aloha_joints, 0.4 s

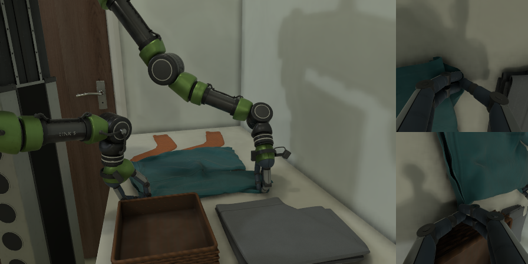R joints -56 -26 106 4 -87 31, 250 -25 36, 49 23 -84, 76 36 54, 0, tips 0 -2 140, 12 3 143, -12 6 144. L joints -5 28 42 44 -64 88, 610 105 16, 1 0 -100, 19 -98 0, 0, tips 0 4 141, 12 -8 144, -12 -8 143. Torso joints 747. Base. Camera 523 -778 469, -13 95 -28, 99 13 -3
[-0.090, 0.484, 0.729, 0.759, -1.109, 1.537, 0.00, 0.000, 0.004, 0.141, 0.012, -0.008, 0.144, -0.012, -0.008, 0.143, -0.979, -0.446, 1.856, 0.067, -1.519, 0.534, 0.00, 0.000, -0.002, 0.140, 0.012, 0.003, 0.143, -0.012, 0.006, 0.144, 0.747, 0.000, 0.000, 0.000]

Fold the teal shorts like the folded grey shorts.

[-0.106, 0.468, 0.779, 0.765, -1.058, 1.589, 0.00, 0.000, -0.010, 0.133, 0.012, 0.005, 0.138, -0.012, 0.004, 0.138, -0.987, -0.454, 1.885, 0.049, -1.548, 0.500, 0.00, 0.000, 0.010, 0.133, 0.012, -0.007, 0.138, -0.012, -0.008, 0.137, 0.747, 0.000, 0.000, 0.000]
